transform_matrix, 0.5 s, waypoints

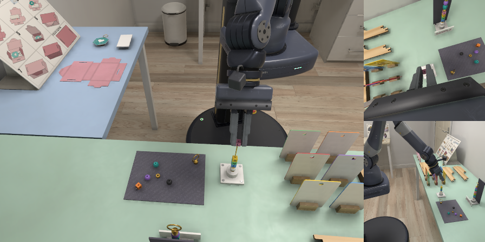R 504 -253 146, 50 -15 -85, -26 -96 1, 12. Camera 819 -419 566, -69 9 -72, 18 98 -4
matrix: 0.823 -0.263 0.504 0.504 -0.219 -0.965 -0.146 -0.253 0.524 0.010 -0.851 0.146; gripper: 0.012

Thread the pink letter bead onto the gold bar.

matrix: 0.823 -0.262 0.504 0.504 -0.218 -0.965 -0.146 -0.254 0.525 0.010 -0.851 0.104; gripper: 0.009
